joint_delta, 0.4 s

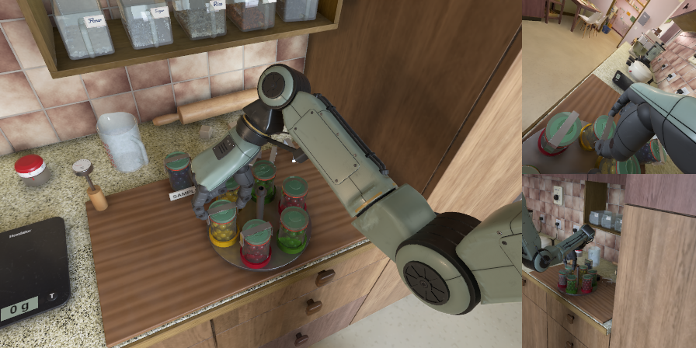R joints -5 18 89 37 -97 -71, 569 171 117, 0 1 -100, 11 99 1, 36, tips 20 19 148, 18 95 150, 8 54 76, -13 52 68. Torso joints 843. Base. Camera 185 336 654, 58 -38 -73, -51 -86 4

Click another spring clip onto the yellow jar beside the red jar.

R501498508500492506502t500499500i500501500m500500500r500500500 B500500500
